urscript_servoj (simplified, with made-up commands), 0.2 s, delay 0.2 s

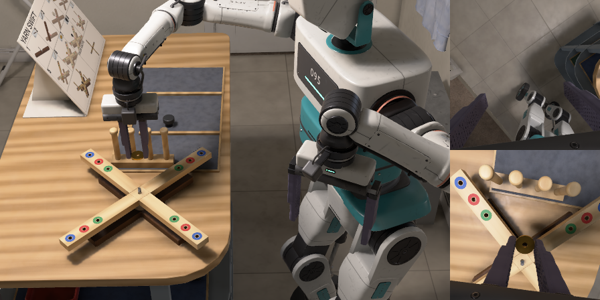R joints 100 28 -97 76 -81 90 -22, 546 -165 135, -1 0 -100, -94 35 0, 31. L joints 169 74 -132 111 -60 115 -102, 310 391 321, 0 0 -100, 67 -74 0, 128. Torso joints 381. Base. Camera 789 1193 1287, -25 -72 -65, -94 35 -3
right: servoj([1.7451, 0.4916, -1.6970, 1.3238, -1.4100, 1.5740, -0.3917])
right: rq_move(193)
left: servoj([2.9448, 1.2832, -2.3121, 1.9329, -1.0426, 2.0100, -1.7727])
left: rq_move(0)
set_torso([0.381])
set_base([0.000, 0.000, 0.0000])

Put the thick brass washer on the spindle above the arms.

right: servoj([1.6727, 0.3839, -1.7103, 1.2406, -1.4455, 1.5043, -0.3998])
right: rq_move(205)
set_base([0.000, 0.000, -0.0001])
